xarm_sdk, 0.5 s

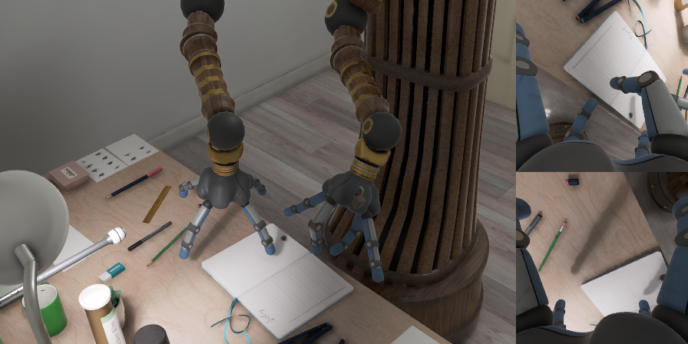R 711 -39 50, 1 -17 -98, -5 98 -17, 195, tips 0 -137 159, 138 0 162, 0 138 162, -137 0 162. L 643 216 61, 57 -11 -81, 80 -14 58, 42, tips 0 34 177, 145 0 159, 0 -27 176, -145 0 159. Camera 1474 898 1030, -57 -59 -57, -67 73 -10
right.set_servo_cartesian([710.5, -39.2, 49.5, -170.0, -0.1, -177.3])
right.set_gripper_position(850)
right.move_thumb(0.0, -136.8, 158.8)
right.move_index(138.2, 0.0, 161.9)
right.move_middle(0.1, 137.8, 161.7)
right.move_ring(-136.7, -0.1, 162.3)
left.set_servo_cartesian([643.3, 215.7, 61.4, 144.3, 0.1, 79.7])
left.set_gripper_position(181)
left.move_thumb(0.0, 33.9, 177.2)
left.move_index(145.0, 0.0, 158.6)
left.move_middle(0.0, -27.4, 175.7)
left.move_ring(-145.0, 0.1, 158.5)

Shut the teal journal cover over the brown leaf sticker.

right.set_servo_cartesian([710.2, -39.1, 49.8, -170.0, -0.1, -177.3])
right.move_thumb(0.0, -136.5, 158.9)
right.move_index(138.8, 0.0, 161.7)
right.move_middle(0.1, 138.1, 161.7)
right.move_ring(-138.8, -0.1, 161.2)
left.set_servo_cartesian([643.8, 215.7, 48.2, 144.2, 0.1, 79.7])
left.set_gripper_position(217)
left.move_thumb(0.0, 34.3, 178.3)
left.move_index(146.1, 0.0, 157.5)
left.move_middle(0.0, -35.3, 179.0)
left.move_ring(-146.9, 0.1, 156.8)
